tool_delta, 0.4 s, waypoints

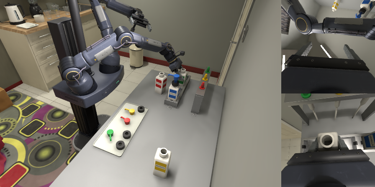R 293 617 982, 59 75 -29, -44 0 -90, 58. L 6 316 1080, 15 7 -99, 91 38 17, 110. Base. Camera 722, 0 62 79, 100 0 0

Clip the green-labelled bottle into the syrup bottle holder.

R496499504500500500490 L500500500 B500500500
